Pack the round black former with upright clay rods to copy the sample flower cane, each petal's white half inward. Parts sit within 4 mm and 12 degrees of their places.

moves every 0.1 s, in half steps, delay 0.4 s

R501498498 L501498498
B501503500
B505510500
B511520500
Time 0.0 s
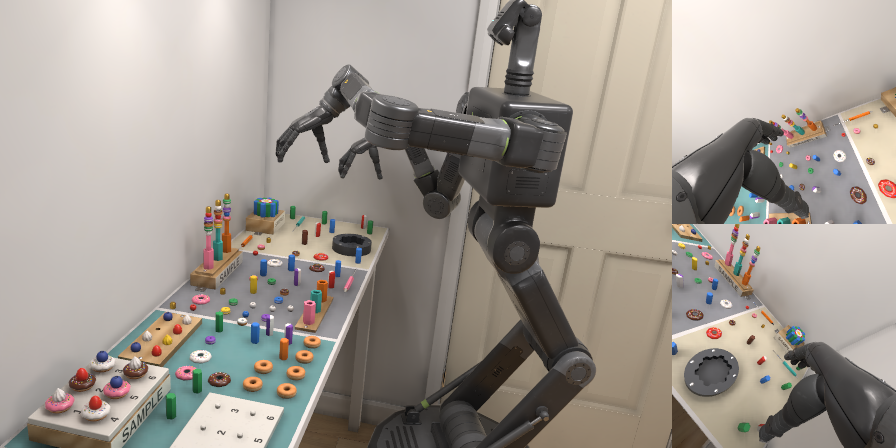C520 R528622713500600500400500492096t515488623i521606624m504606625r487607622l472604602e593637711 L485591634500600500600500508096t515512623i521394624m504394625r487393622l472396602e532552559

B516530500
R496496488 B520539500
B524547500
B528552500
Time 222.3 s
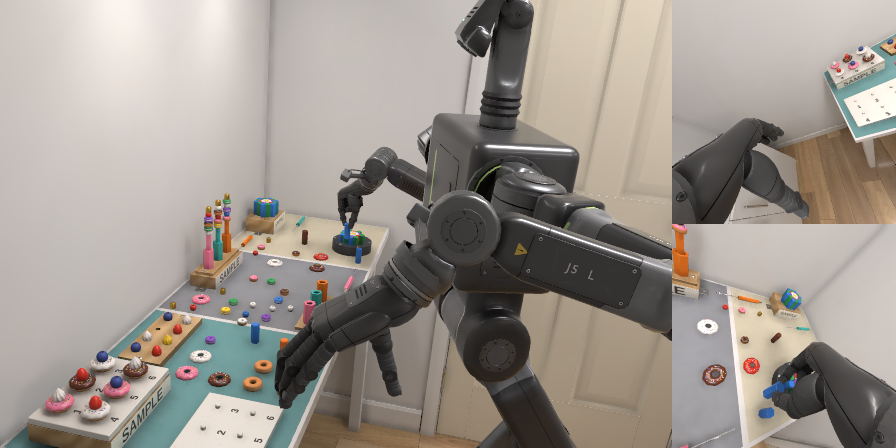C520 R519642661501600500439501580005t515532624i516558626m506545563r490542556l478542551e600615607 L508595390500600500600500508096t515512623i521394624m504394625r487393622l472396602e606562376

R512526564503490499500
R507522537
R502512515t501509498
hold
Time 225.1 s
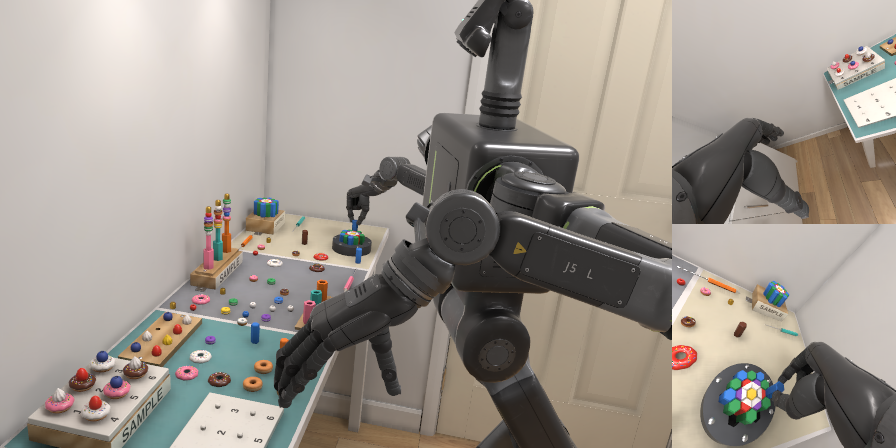C520 R525653694494600505426492567004t515532624i516558626m506545563r490543556l478542551e595610616 L508595390500600500600500508096t515512623i521394624m504394625r487393622l472396602e606562375

hold
hold
Rt500504499i501495498
Rt500501500i500499500
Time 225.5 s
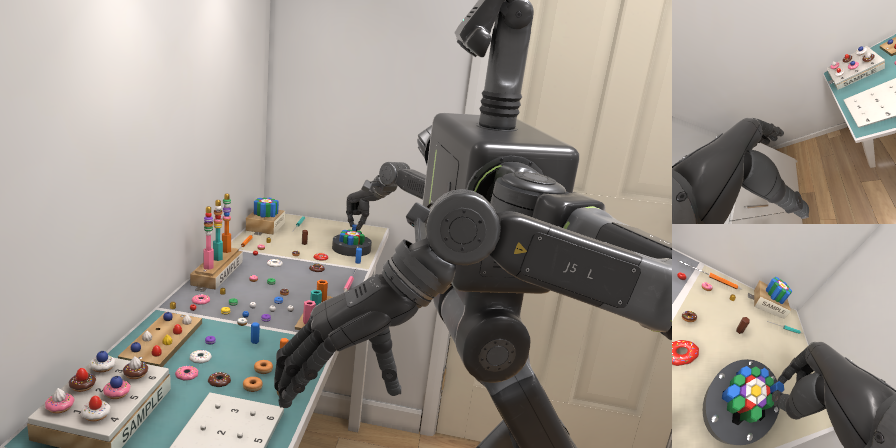C520 R526656694494600506426492567004t515532624i516558626m506545563r490543556l478542551e594612615 L508595390500600500600500508096t515512623i521394624m504394625r487393622l472396602e606562375

Rt500499500i500501500
Rt500499500i500502500
Rt500498500i500502500
Rt500497500i499503500
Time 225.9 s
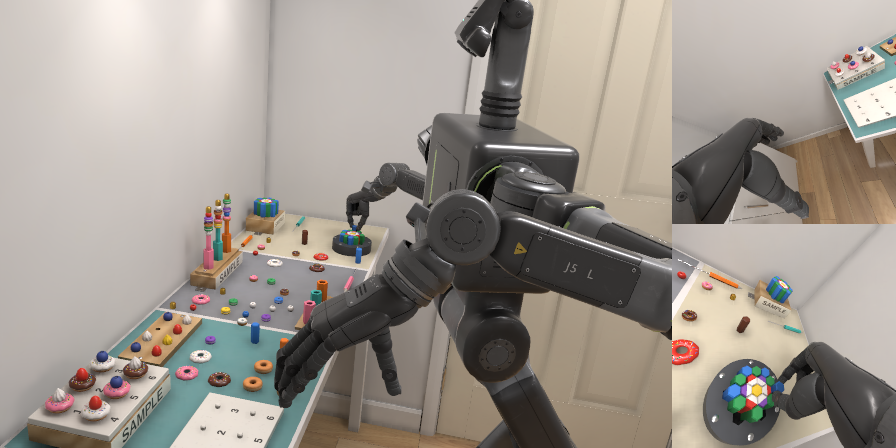C520 R526657694494600506426492567005t515532624i516559626m506545563r490543556l478542551e594612615 L508595390500600500600500508096t515512623i521394624m504394625r487393622l472396602e606562375

Rt500495500i499506500m500500502r500498504l500499503
Ri499505499m500499507r500499503
Ri500503499m500500505r500498507l501498506
Ri500500499m500500503r500499504l500499504
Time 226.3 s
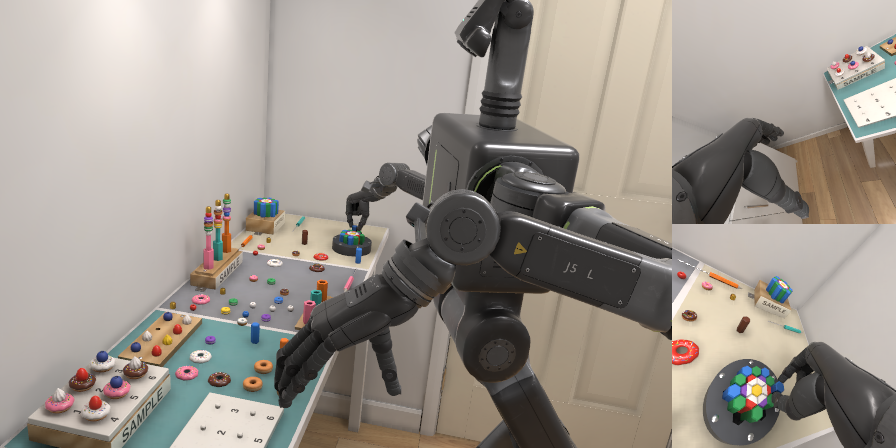C520 R525657694494600506426492567008t515530624i516561626m506545563r490543556l478542551e594612615 L508595390500600500600500508096t515512623i521394624m504394625r487393622l472396602e606562375

R498492499m500500502r500500504l500500503
R498480499m500500502r500500502l500500502
R498468496t500501500m500500502r500500502
R498460492500502500500t500502500m500500502r500500502
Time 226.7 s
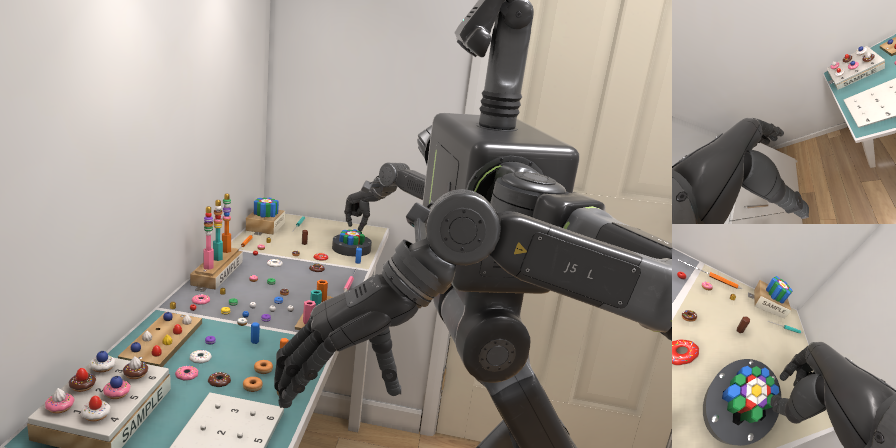C520 R525656694494600506426492567014t515526624i515566625m506544569r490541561l478540555e594612615 L508595390500600500600500508096t515512623i521394624m504394625r487393622l472396602e606562375

R502466478498508499500t500503500m500500502r500500502l501500501e522490495
R503482453497514498500m500500502r500499501
R508496423495524497500m500500502r500499501
R511500394493534496500
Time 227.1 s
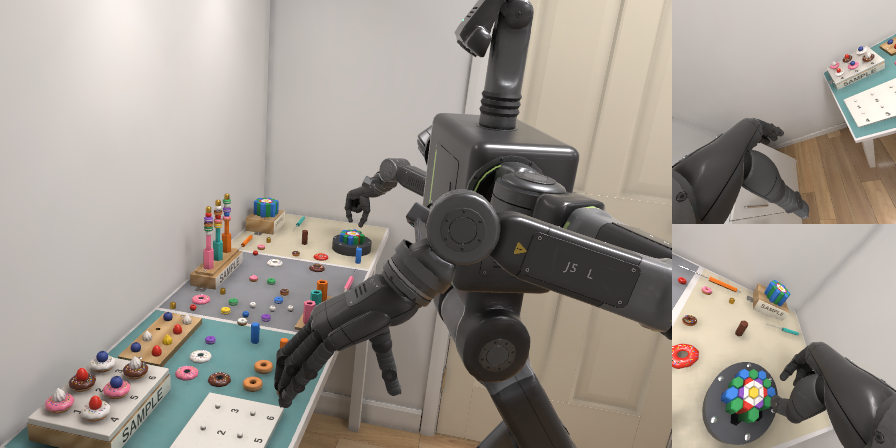C520 R525652694494600506426492567014t515526624i515565625m507544571r490541564l478540558e595611616 L508595390500600500600500508096t515512623i521394624m504394625r487393622l472396602e606562375

R510502384493538496500m500500502
R509508390495536497500l500499501
R506516414495530497500
R504520444495520497500
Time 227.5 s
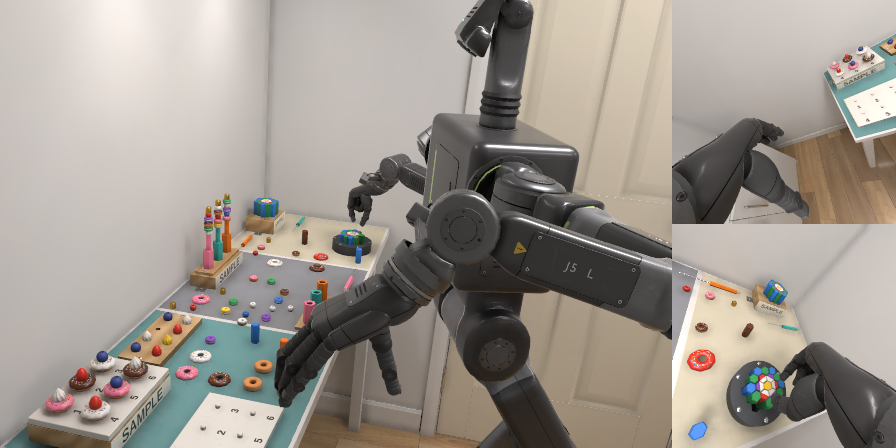C520 R527649682497600504436495576011t515528624i515565625m507544573r490540566l479540559e600612611 L508595390500600500600500508096t515512623i521394624m504394625r487393622l472396602e606562375

R500518469497510498500
R498510487
hold
hold
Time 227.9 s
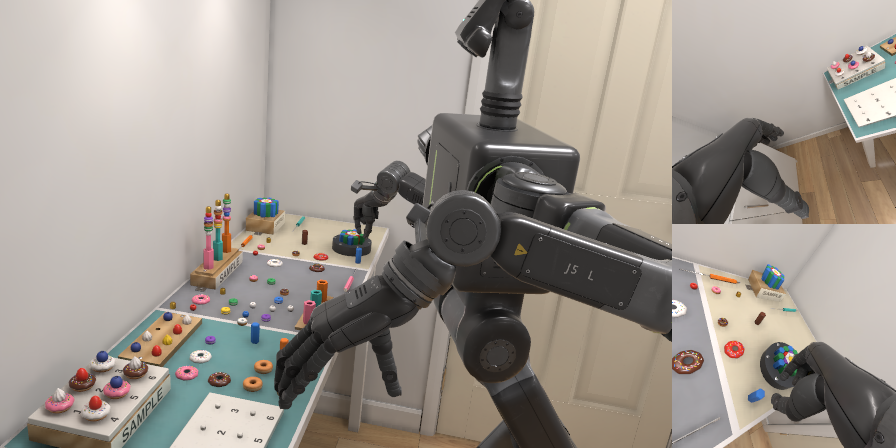C520 R529651661499600501456499590011t515528624i515565625m507544574r490540566l479539560e604620597 L508595390500600500600500508096t515512623i521394624m504394625r487393622l472396602e606562375

hold
hold
R499500502
hold
R499500502
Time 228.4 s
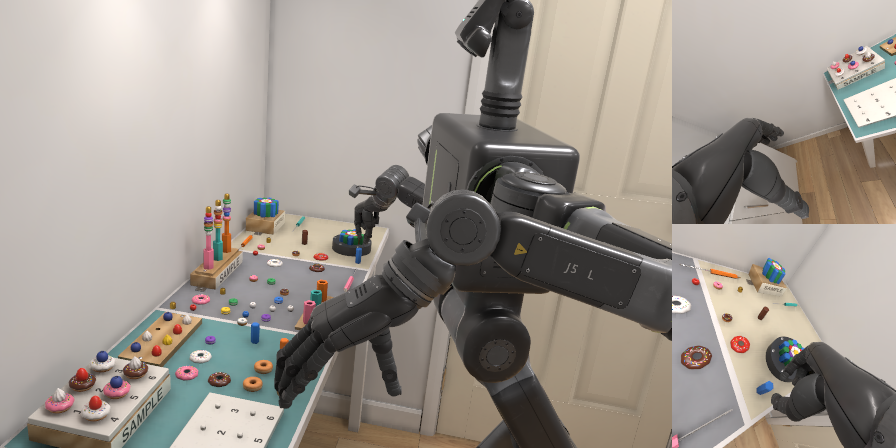C520 R530653658500600500458500591011t515528624i515565625m507544574r490540566l479539560e604622594 L508595390500600500600500508096t515512623i521394624m504394625r487393622l472396602e606562375

R499500502
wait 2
R494500501t500497500i500503500
R491502504
R488510504t500498500i500502500
R491520504500498500500
R493534503
R497542501
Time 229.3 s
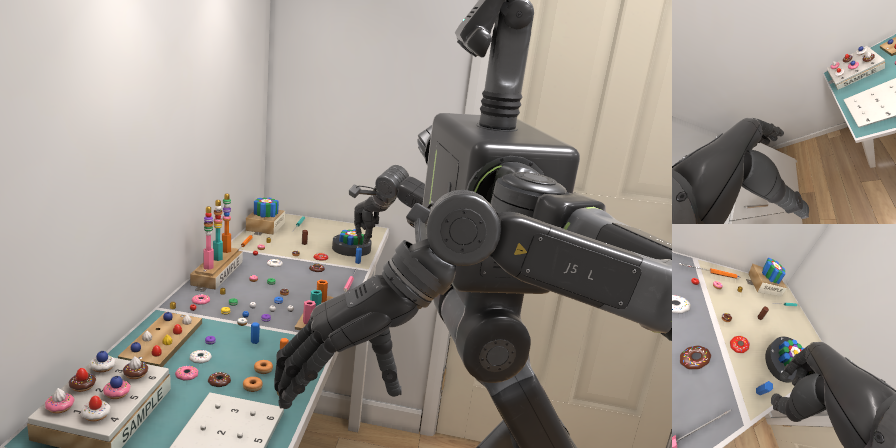C520 R529653659500600500458500591014t515526624i515567625m507544575r490540566l479539560e603622595 L508595390500600500600500508096t515512623i521394624m504394625r487393622l472396602e606562375

R497536501
R497522501
R498510499
R498504499
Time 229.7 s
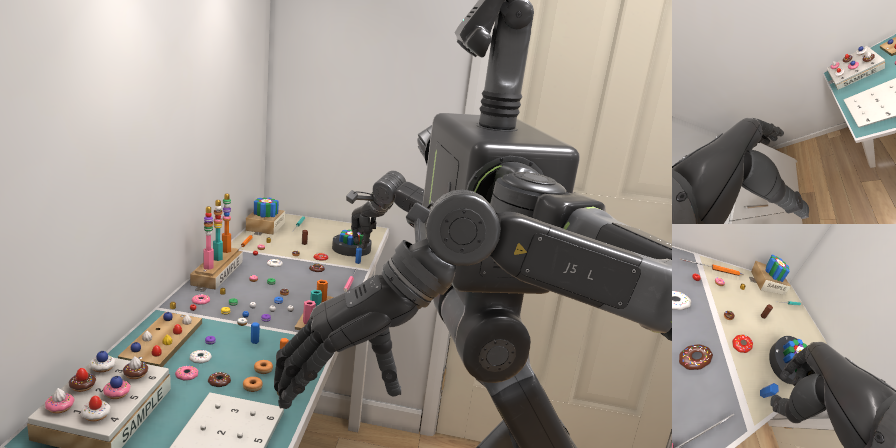C520 R528660659500600500457500590015t515526624i515568625m507544575r490540566l479539560e602624593 L508595390500600500600500508096t515512623i521394624m504394625r487393622l472396602e606562375

hold
hold
Rt500505500i500496500
hold
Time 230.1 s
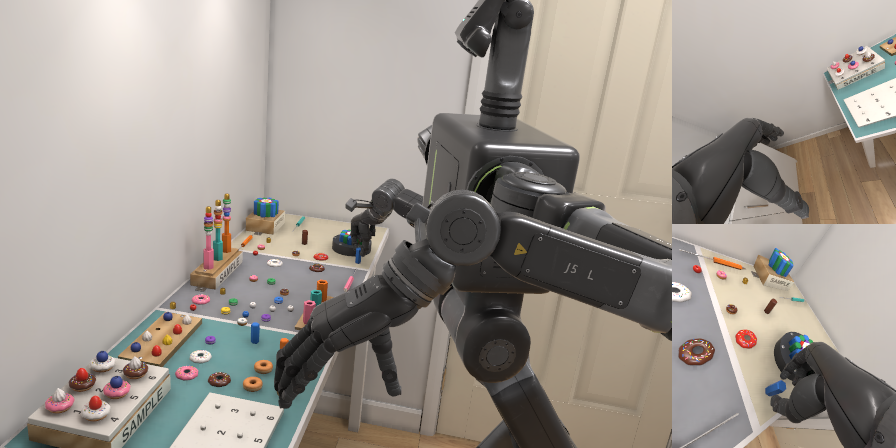C520 R528663659500600500457500590015t515526624i515568625m507544575r490540566l479539560e602624592 L508595390500600500600500508096t515512623i521394624m504394625r487393622l472396602e606562375

Rt500505500i500496500
Rt500504500i500496500
Rt500504500i500496500
Rt500504500i500496500
Rt500502500
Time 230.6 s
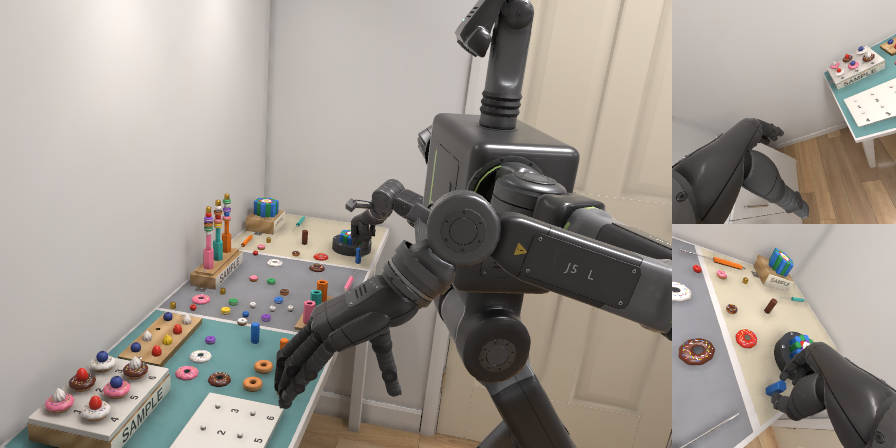C520 R528663659500600500457500590009t515530624i515565625m507544575r490540566l479539560e602624592 L508595390500600500600500508096t515512623i521394624m504394625r487393622l472396602e606562375

Rt500504499i500496499m500500499r500500499l500501499
Rt501508497i501492497m500500497r500500497l501500498
Rl501500497
R497498501t501509497i502491497m500500497r500500497l501501497
R497496501i501492498m500500497r500500497l501500497
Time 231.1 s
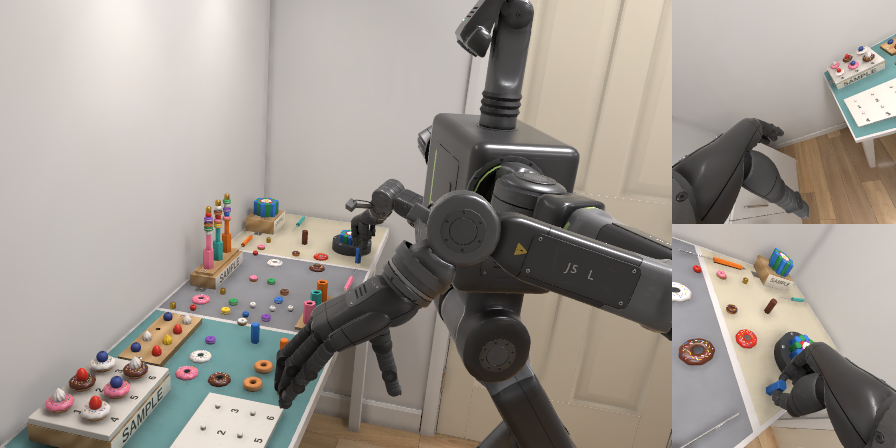C520 R528663659500600500457500590005t515533625i515561626m507544575r490540566l479539560e602624592 L508595390500600500600500508096t515512623i521394624m504394625r487393622l472396602e606562375

R497490501m500500497r500500497l501500498
R500486500m500500497r500500497l500500498
R500480500
R497474501m500500497r500501497l500500498
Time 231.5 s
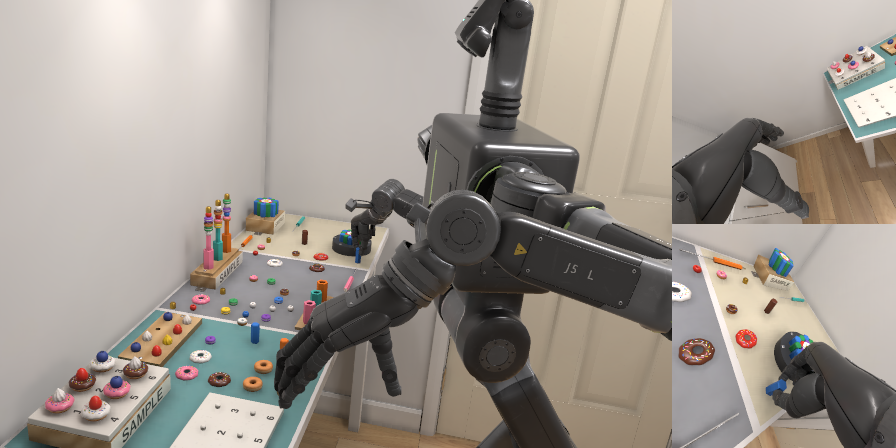C520 R528663659500600500457500590003t515534624i516560625m507544572r490540563l479539557e602624592 L508595390500600500600500508096t515512623i521394624m504394625r487393622l472396602e606562375

R498462503
R499450506501496498500m500500497l500501498
R501440522500488500500m500500497r499501498
R503436544498476499500
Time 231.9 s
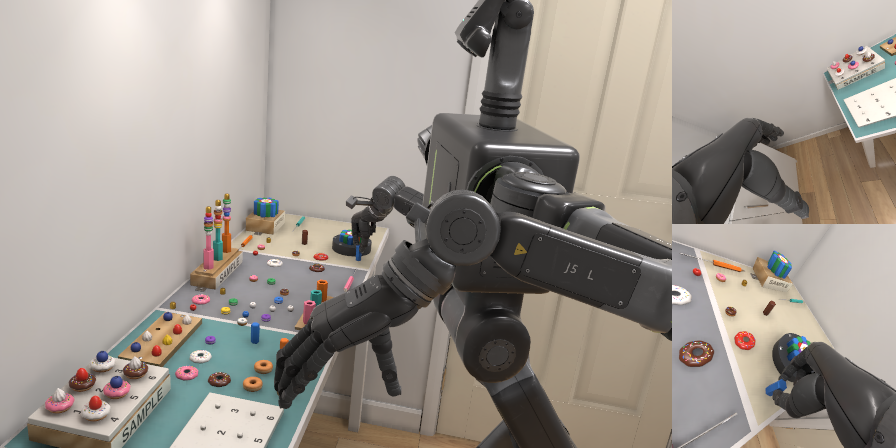C520 R528660659500600500457500590003t515534624i516560625m507544568r490540560l479540554e602624593 L508595390500600500600500508096t515512623i521394624m504394625r487393622l472396602e606562375

R506450567498466499500
R506482581500458500500m500501499r500502499l500501499
R507508577502462501500
R505518557502472501500
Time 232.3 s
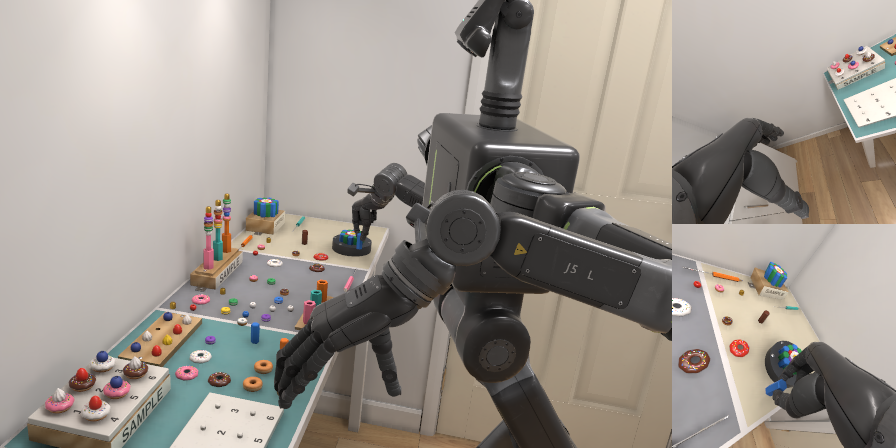C520 R528649662500600500452500588003t515534624i516560625m507544564r490541557l479540552e604618601 L508595390500600500600500508096t515512623i521394624m504394625r487393622l472396602e606562375

R501516529500484500500
R501508510
hold
hold
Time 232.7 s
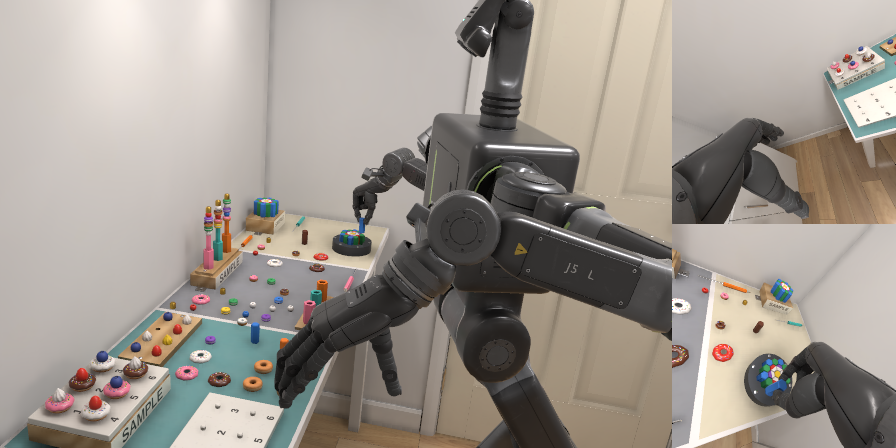C520 R530645676500600500432500573004t515534624i516560625m507545563r490543556l478541551e604611609 L508595390500600500600500508096t515512623i521394624m504394625r487393622l472396602e606562375

hold
hold
R497506501501498503500
R498512499500494504500
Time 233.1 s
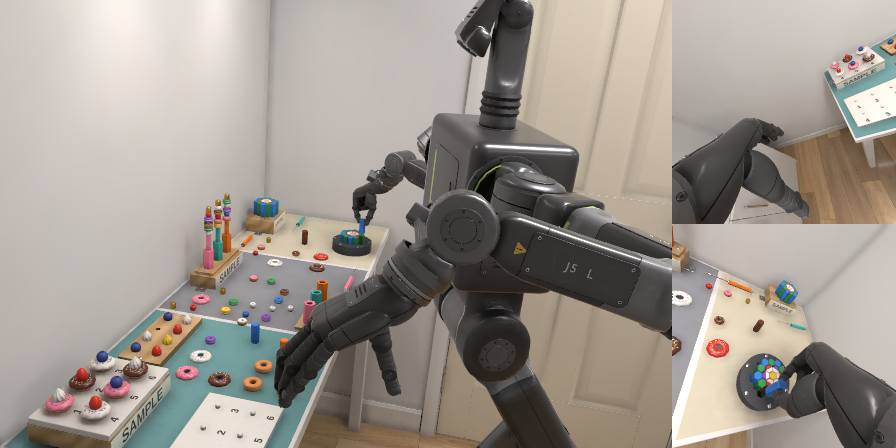C520 R530647680500600500427500568004t515534624i516560625m507545563r490543556l478541551e603610611 L508595390500600500600500508096t515512623i521394624m504394625r487393622l472396602e606562375

R498516499
R498516499
R497516501
R496516502
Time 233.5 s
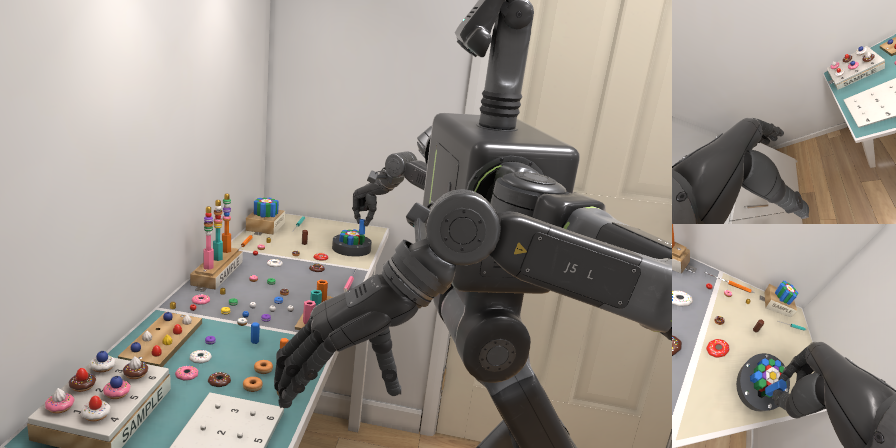C520 R530648680499600500426499568004t515534624i516560625m507545563r490543556l478541551e603610610 L508595390500600500600500508096t515512623i521394624m504394625r487393622l472396602e606562375

R496518502
R496518500
R498516499
R498514499
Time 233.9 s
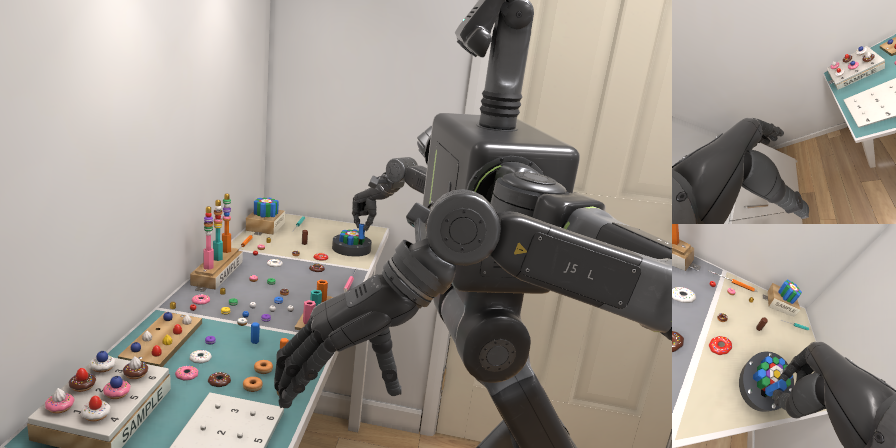C520 R530652680498600500425499566004t515534624i516560625m507545563r490543556l478541551e603611610 L508595390500600500600500508096t515512623i521394624m504394625r487393622l472396602e606562375

R498510499
hold
hold
hold
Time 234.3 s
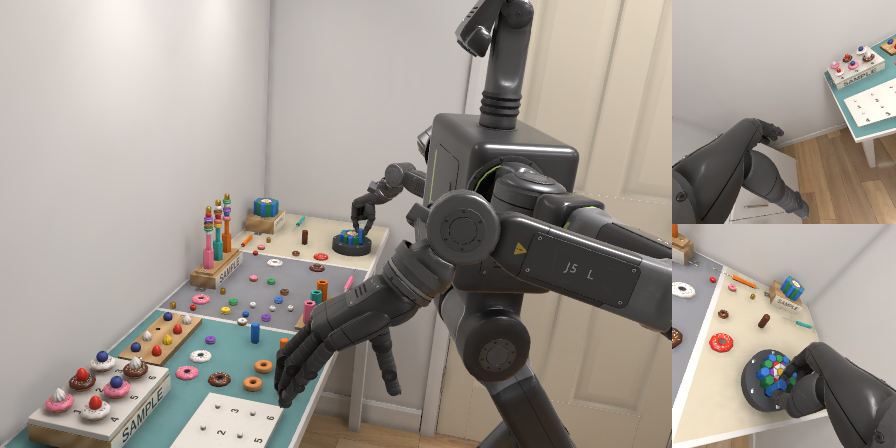C520 R530656680498600499425499566004t515534624i516560625m507545563r490543556l478541551e602612609 L508595390500600500600500508096t515512623i521394624m504394625r487393622l472396602e606562375

hold
hold
R498496499
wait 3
Rt501504499i501495499
Rt500499500i500499500
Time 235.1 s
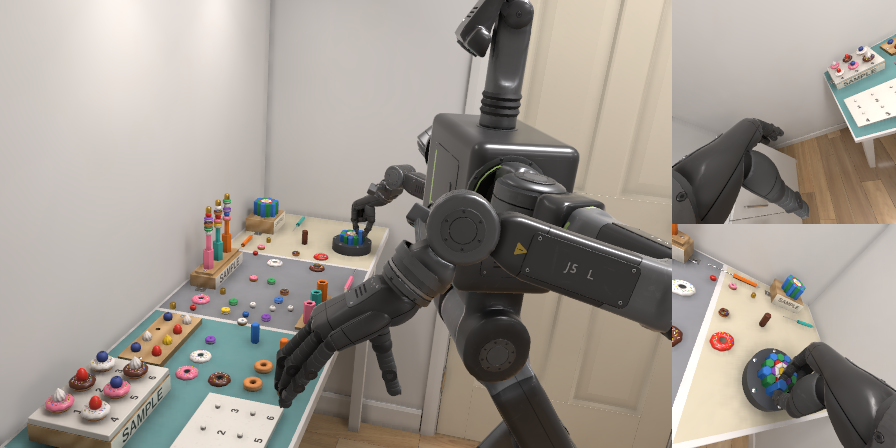C520 R530657680498600500425499566004t515534624i516560625m507545563r490543556l478541551e602613609 L508595390500600500600500508096t515512623i521394624m504394625r487393622l472396602e606562375

Ri500501500
Rt500499500i500502500
Rt500498500i500502500
Ri500502500
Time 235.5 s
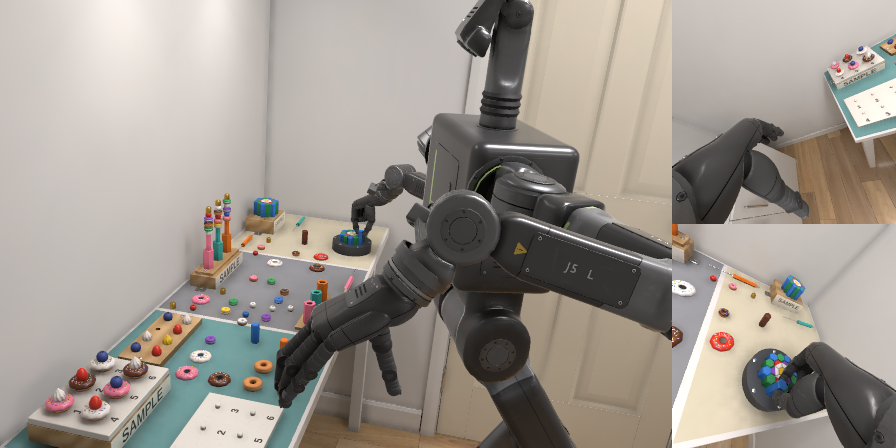C520 R530656680498600500425499566004t515534624i516561626m507545563r490543556l478541551e602613609 L508595390500600500600500508096t515512623i521394624m504394625r487393622l472396602e606562375

Rt500498500m500500502r500499501l500499501
Rt500498500i499502500m500501504r500499502l501498503
Rm499500505r500498506l501498505
Ri500501500m499498507r500499504
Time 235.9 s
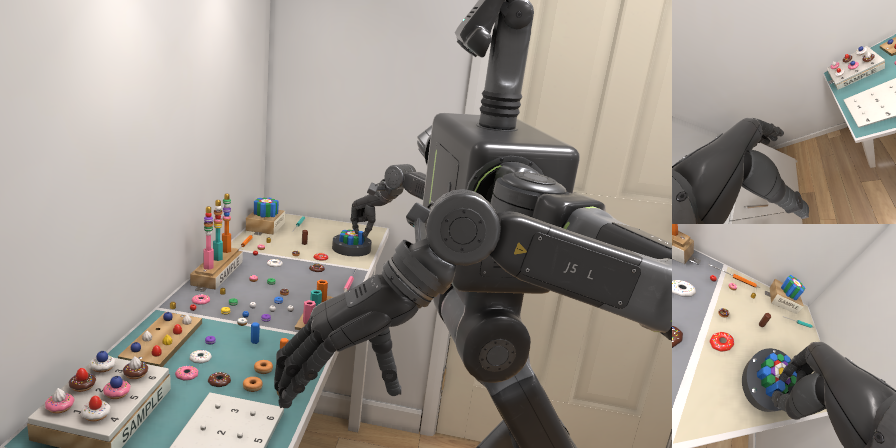C520 R530657680498600500425499566008t515531624i516563626m507545563r490543556l478541551e602613609 L508595390500600500600500508096t515512623i521394624m504394625r487393622l472396602e606562375

R497492501
R497480501m500500503r500498503l500500502
R497468498m500500502r500498503
R497462493m500500502r500499503l500500502
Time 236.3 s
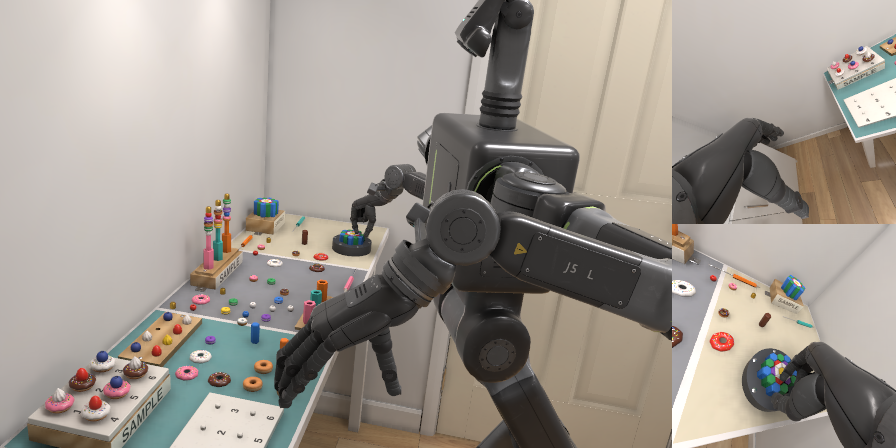C520 R530657680498600500425499566011t515529624i515565626m506545568r490541561l479539555e602613609 L508595390500600500600500508096t515512623i521394624m504394625r487393622l472396602e606562375

R491468480500498500500m500500502r500500502l500500502
R482482461m500500502
R470494434500496500500r500501501l501500502
R458500408500494500500r500501501
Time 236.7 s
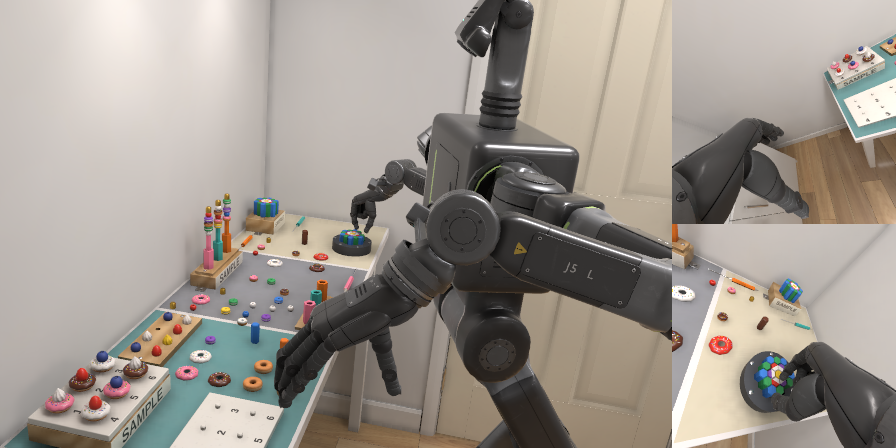C520 R530652680498600500425499566011t515529624i515566626m506544572r490539564l478539557e602612609 L508595390500600500600500508096t515512623i521394624m504394625r487393622l472396602e606562375

R449500389500492500500
R446498375498492499500
R443498371498492499500
R442500370500492500500
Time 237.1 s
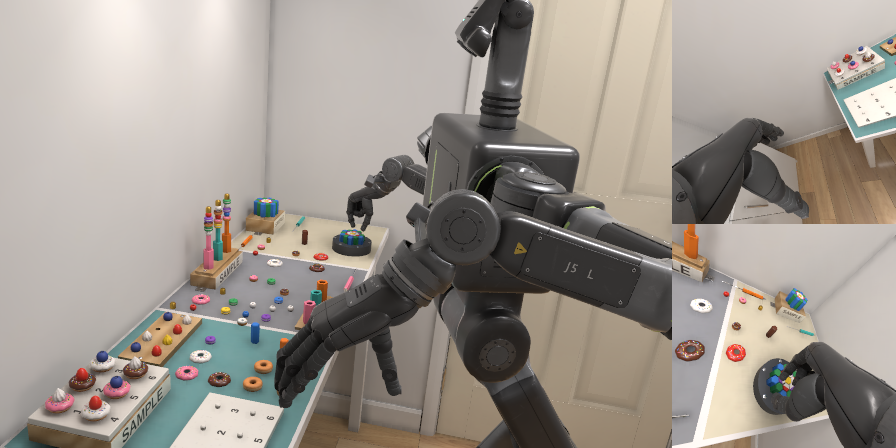C520 R525649670498600500424498565010t515529624i515566626m506543574r490540565l479539559e604612607 L508595390500600500600500508096t515512623i521394624m504394625r487393622l472396602e606562375

R442500373500492500500
R443500371498492499500
R443500371498490499500
R442500373498490499500
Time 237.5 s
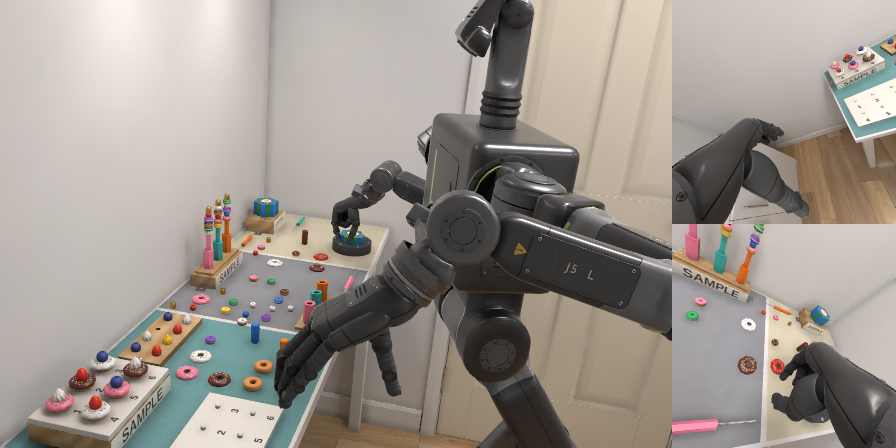C520 R514649644498600500420499560010t515529624i515566626m506543574r490540566l479539560e604618600 L508595390500600500600500508096t515512623i521394624m504394625r487393622l472396602e606562375

R442500373498492499500
R442500373499492497500
R442500373499492497500
R442500373500490500500
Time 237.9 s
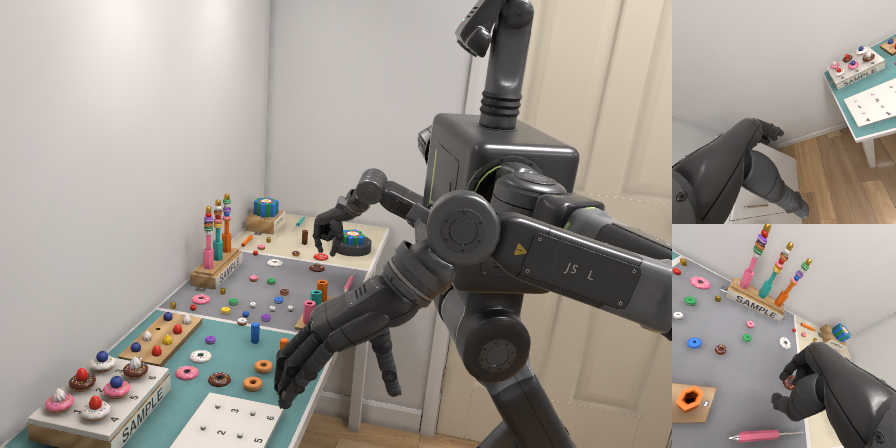C520 R503649616498600500417499555010t515529624i515566626m506543574r490540566l479539560e598625595 L508595390500600500600500508096t515512623i521394624m504394625r487393622l472396602e606562375

R443500371500490500500
R443502371498492499500
R442500373498492499500e412524448
R442500373498490499500e407514464
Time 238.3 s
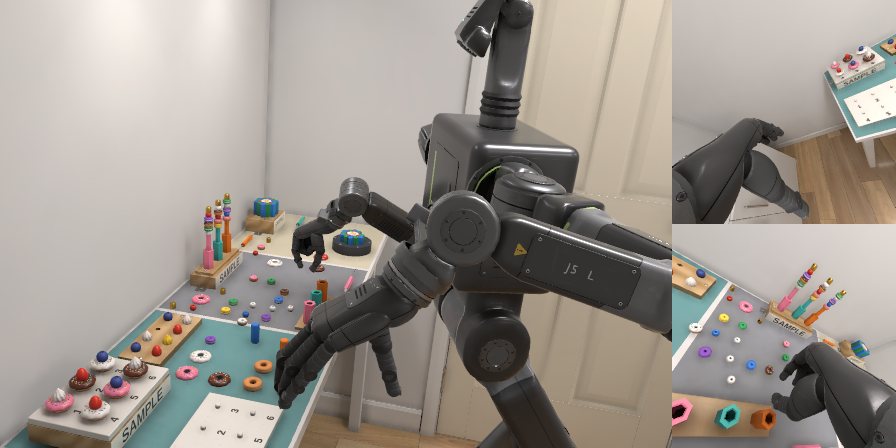C520 R491649590500600500414499551010t515529624i515566626m506543574r490540566l479539560e584634590 L508595390500600500600500508096t515512623i521394624m504394625r487393622l472396602e606562376

R448504386498492499500e412504479
R456512400498494499500e425498484
R466516425498494499500e441494497
R478520451e466496502
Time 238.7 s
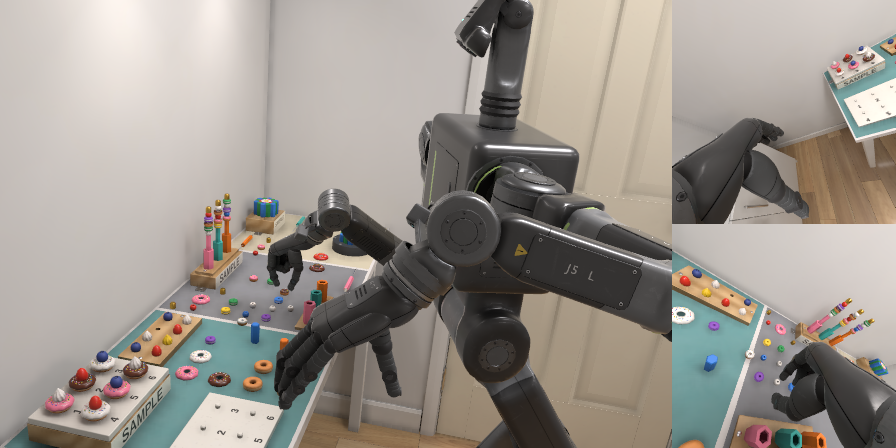C520 R479649562500600501411499545010t515529624i515566626m506543574r490540566l479539560e565641578 L508595389500600500600500508096t515512623i521394624m504394625r487393622l472396602e606562376

R487516475
R494508491
hold
R499500502500498500500
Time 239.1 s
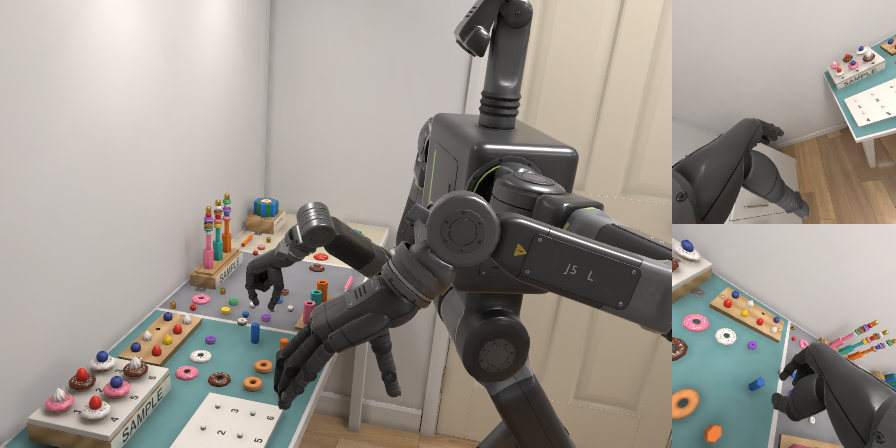C520 R471651543500600501409500541010t515529624i515566626m506543574r490540566l479539560e549641575 L507595389500600500600500508096t515512623i521394624m504394625r487393622l472396602e606562376

hold
R499500502500500500500
hold
hold
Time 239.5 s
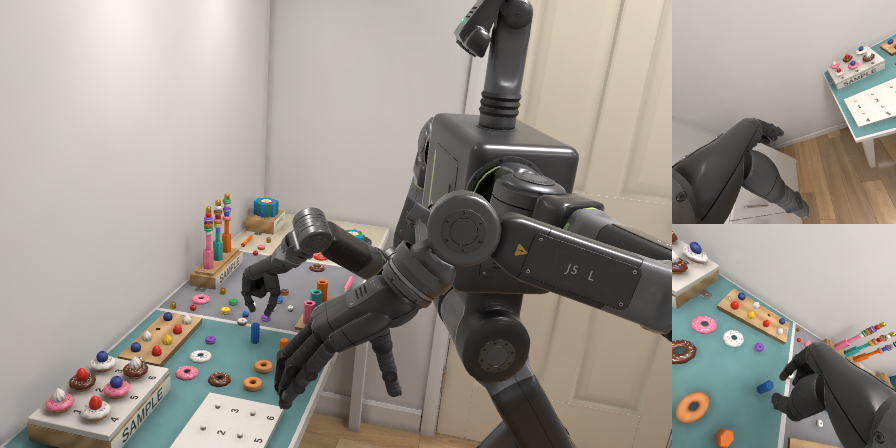C520 R470653541500600500409500541010t515529624i515566626m506543574r490540566l479539560e547641575 L508595390500600500600500508096t515512623i521394624m504394625r487393622l472396602e606563376

hold
R498500503
R497502505
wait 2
R499500502
hold
Rt500497500i499502499
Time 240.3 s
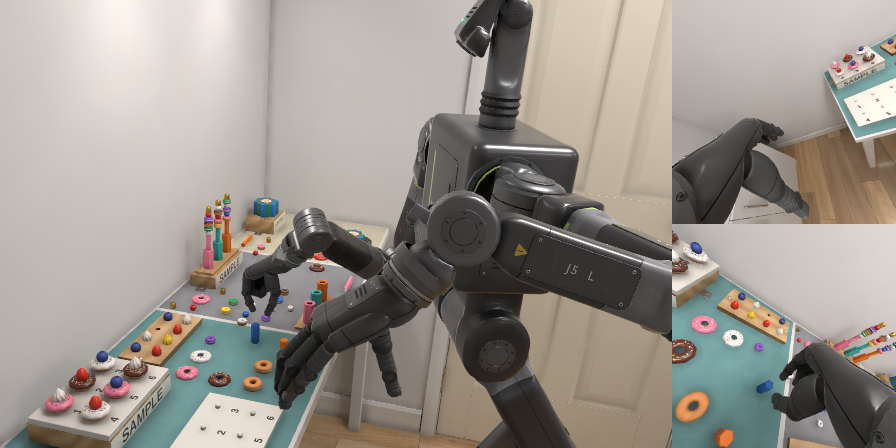C520 R470653541500600500409500541010t515529624i515566626m506543574r490540566l479539560e547641575 L508595389500600500600500508096t515512623i521394624m504394625r487393622l472396602e606563376

R494500501500502500500
R491502499t500497500i500502500
R487510499500504500500
R487520499500504500500
R491534499
R497542501
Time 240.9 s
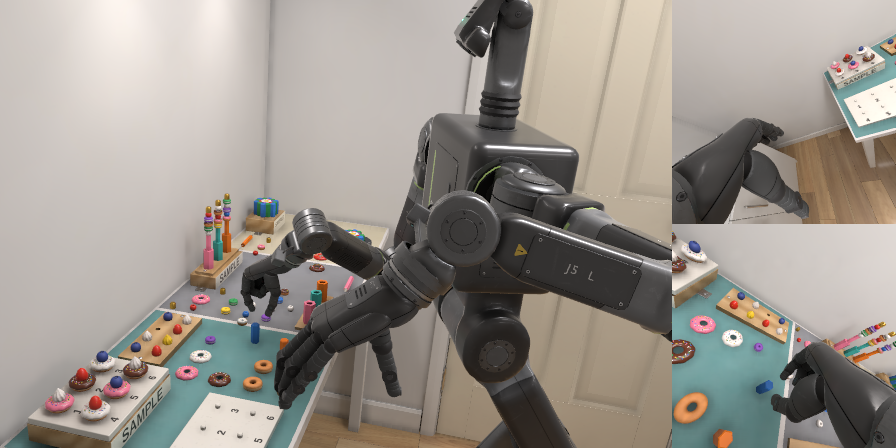C520 R470653541500600500409500541014t515527624i515567625m506543574r490540566l479539560e547641575 L508595390500600500600500508096t515512623i521394624m504394625r487393622l472396602e606563376

R499536502
R498524503
hold
R497504501
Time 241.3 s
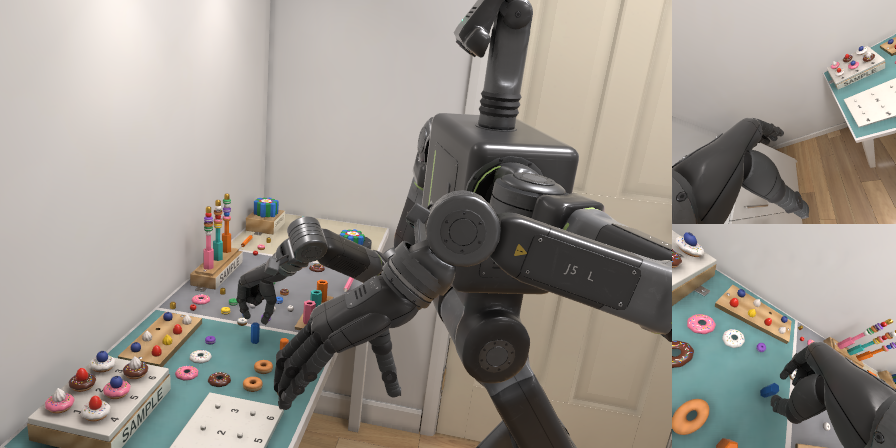C520 R468658540500600500410500543015t515526624i515568625m506543574r490540566l479539560e547641574 L508595389500600500600500508096t515512623i521394624m504394625r487393622l472396602e606563376

R497500501
hold
Rt500503500i499497500
Rt500505500i500495500
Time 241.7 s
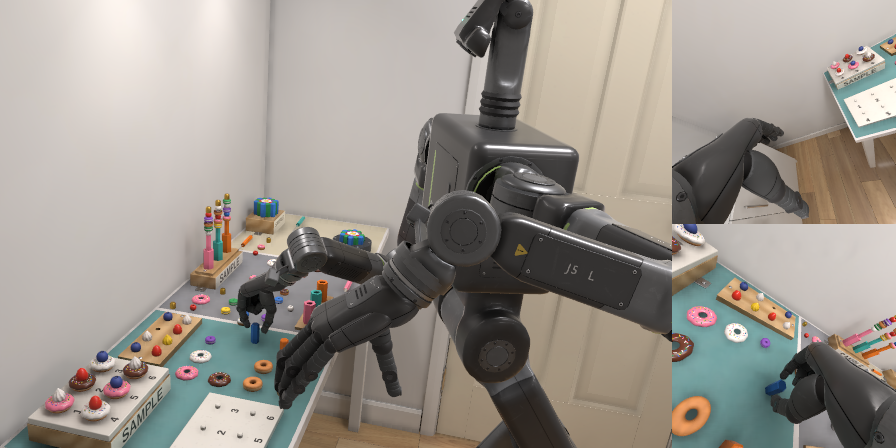C520 R468663541500600500410500543015t515526624i515568625m506543574r490540566l479539560e550641574 L508595390500600500600500508096t515512623i521394624m504394625r487393622l472396602e606563376

Ri500495500
Rt500504500i500494500
Rt500504500i500495500
Ri501494500
Rt500499500i500498500
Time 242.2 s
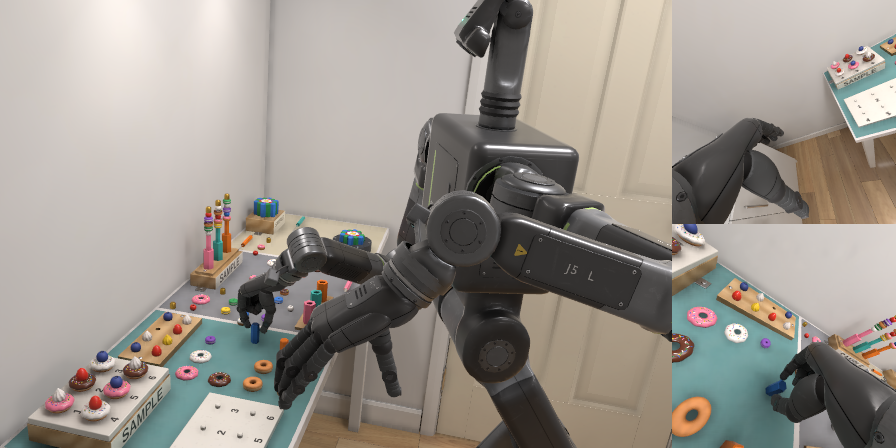C520 R468663540500600500410500543012t515528624i515565626m506543574r490540566l479539560e550641574 L508595390500600500600500508096t515512623i521394624m504394625r487393622l472396602e606563376

Rt501504499i501494498m500500499r500500499l500500499
Rt501509497i501491496m500500497r500500497l500500497
Ri501492497
Rt501510498m500500497r500500497l501500497
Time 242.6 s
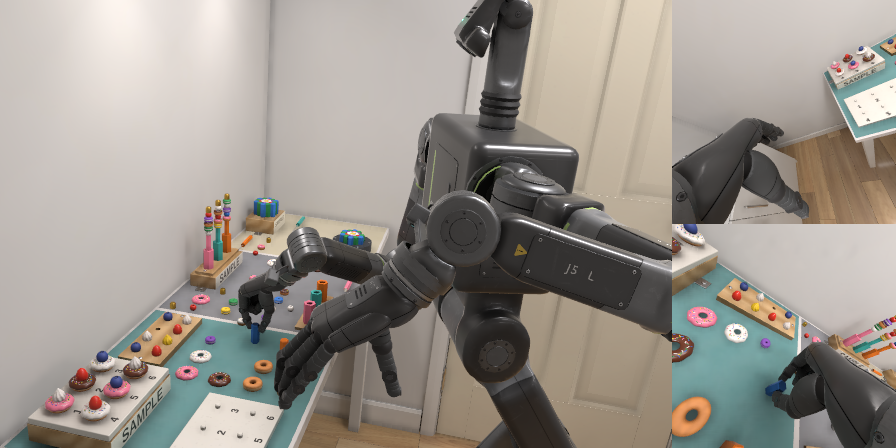C520 R468663540500600500410500543005t515532624i515560626m506543574r490540566l479539560e550641574 L508595390500600500600500508096t515512623i521394624m504394625r487393622l472396602e606563376

R499496502i501492498m500500497r500500497l501501497
R499494502m500500497r500500497
R497490501m500500497r500500497l500500498
R497486501m500500497r500500497l500500498
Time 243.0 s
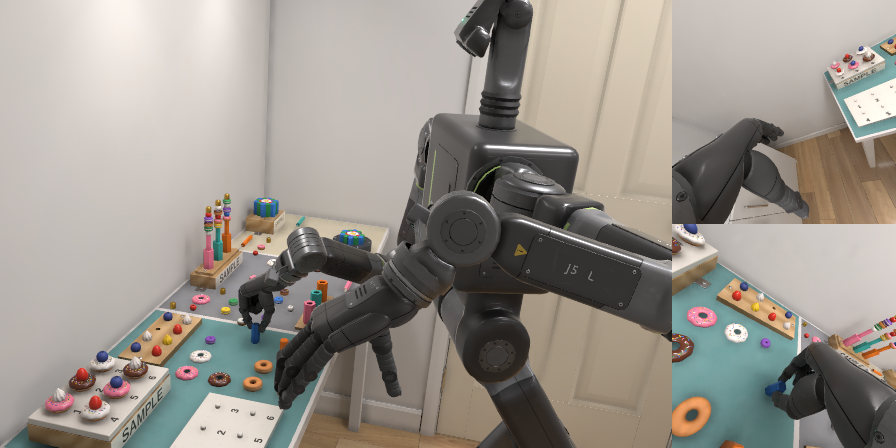C520 R468663540500600500410500543004t515532624i516558625m506544572r490540564l479539558e550641574 L508595390500600500600500508096t515512623i521394624m504394625r487393622l472396602e606563376

R497478501
R498470503m500500497r500501498l500501498
R499456506e478496501
R503446511m500500497e475496503
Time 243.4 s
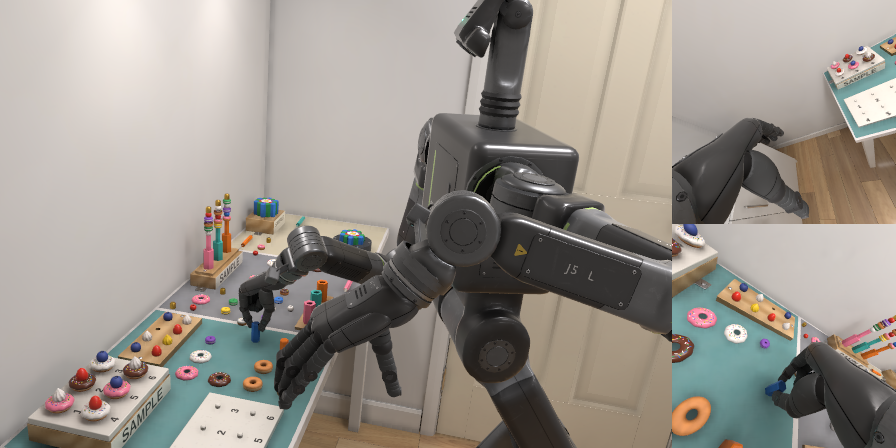C520 R468662540500600500410500543004t515532624i516559626m506544569r491540560l479540554e550641574 L508595390500600500600500508096t515512623i521394624m504394625r487393622l472396602e606563376

R511438528500502500500m500501498r499501499l500501499e479494511
R521436550500504500500
R532454578498504499500
R541476601499506497500m500500499r500501499
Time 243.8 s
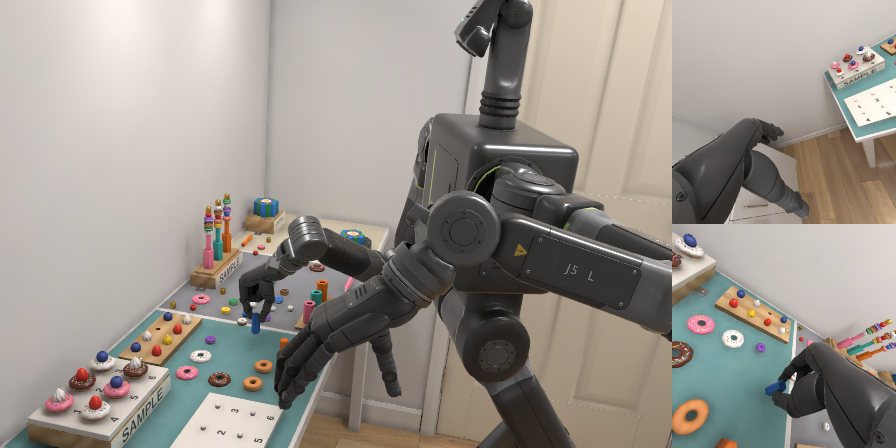C520 R468655541500600500410500543004t515532624i516559626m507544565r491541558l479541552e547641574 L508595389500600500600500508096t515512623i521394624m504394625r487393622l472396602e606563376

R548492617501506498500
R550498625500508500500
R552500626500508500500
R553500627501508498500
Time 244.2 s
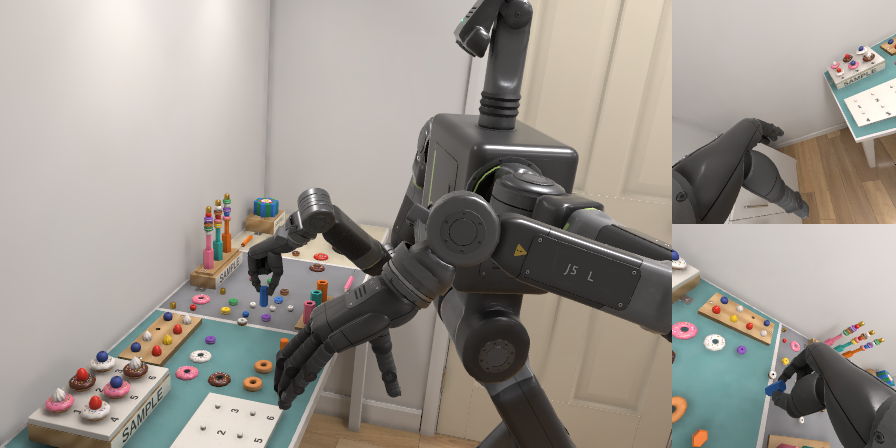C520 R472643550500600500411500545005t515532624i516559626m507545563r490542557l478542551e546640579 L507595389500600500600500508096t515512623i521394624m504394625r487393622l472396602e606563376

R552500626501508498500e605456558
R551500628502508501500e604452545
R551498628502508501500e601454527
R552500629501508498500
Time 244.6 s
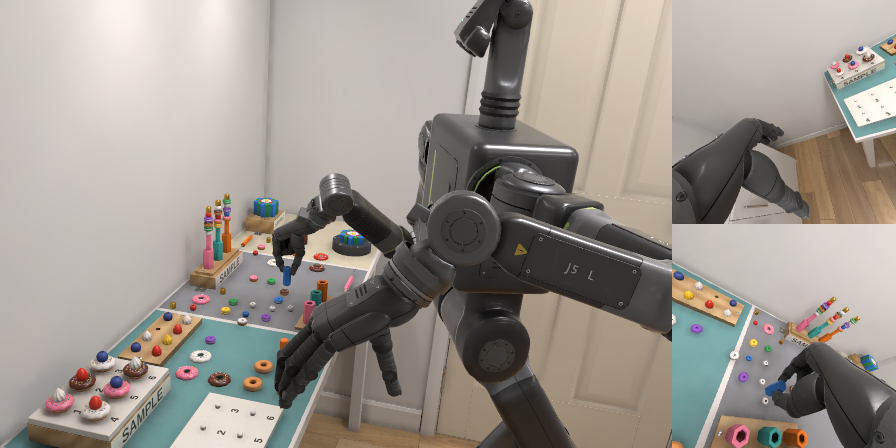C520 R485642579500600499414500550004t515532624i516559626m507545563r490542556l478542551e569634597 L508595390500600500600500508096t515512623i521394624m504394625r487393622l472396602e606563376

R552500629501508498500
R553500627502508501500
R553498627502508501500
R552500626503508499500
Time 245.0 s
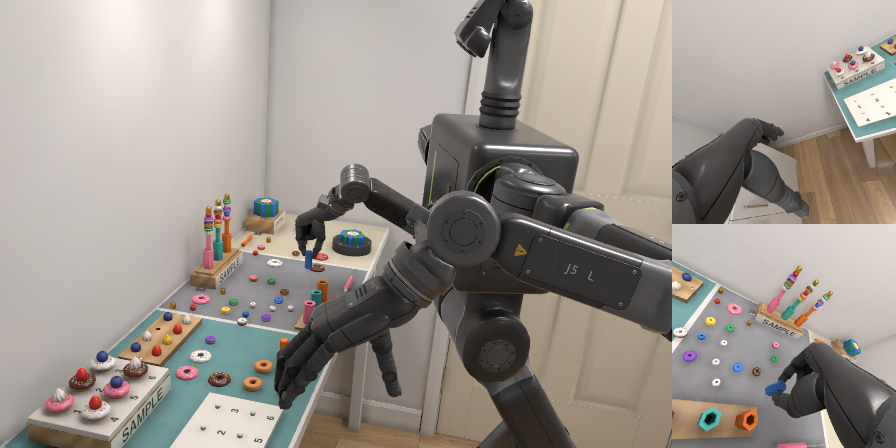C520 R494642602500600500416500554004t515532624i516559626m507545563r490542556l478542551e585627603 L508595390500600500600500508096t515512623i521394624m504394625r487393622l472396602e606563376

R552500626501508498500
R552500626500508500500
R552500626502508501500
R552500626503508499500
